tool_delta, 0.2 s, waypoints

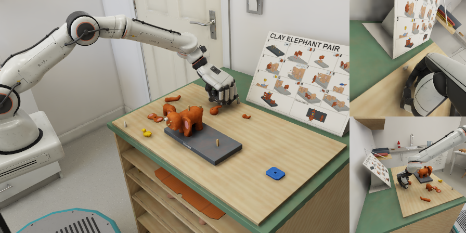R 122 716 1240, 0 100 0, 86 0 -50, 0, tips 24 51 154, 26 78 157, 9 62 104, -14 57 93, -30 56 84. Base. Camera 730, -6 52 85, 99 11 0

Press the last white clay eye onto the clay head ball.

R500500500t501506498i501496499m500500496r500500496l500500497 B500500500
